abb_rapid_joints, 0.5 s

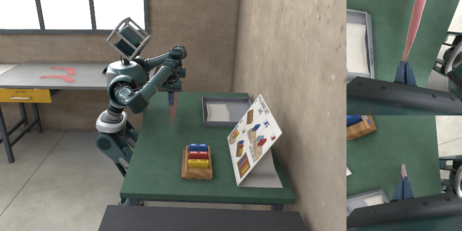R joints 115 68 -81 125 -63 110 -23, 314 -271 190, 0 -1 -100, -100 7 0, 2. L joints 109 8 -78 99 -68 101 1, 331 -39 192, -1 0 -100, -100 8 1, 3. Torso joints 314. Base. Camera 415 -1799 830, -5 90 -42, 100 6 -1
T_ROB_R: MoveAbsJ [114.7,68.0,-80.9,125.3,-63.2,110.3,-23.3], vmax, fine, tool0;
T_ROB_R: g_MoveTo 2.4;
T_ROB_L: MoveAbsJ [109.3,8.2,-77.8,99.3,-67.9,101.1,0.8], vmax, fine, tool0;
T_ROB_L: g_MoveTo 2.9;
Set_torso [314.0];
Set_base [0.0,0.0,0.0];

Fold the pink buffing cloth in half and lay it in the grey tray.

T_ROB_R: MoveAbsJ [113.3,60.3,-83.7,119.0,-74.0,104.2,-25.7], vmax, fine, tool0;
T_ROB_R: g_MoveTo 0.0;
T_ROB_L: MoveAbsJ [108.9,12.6,-80.5,96.8,-77.0,100.4,-7.7], vmax, fine, tool0;
T_ROB_L: g_MoveTo 5.9;
Set_base [-0.2,-0.1,0.0];
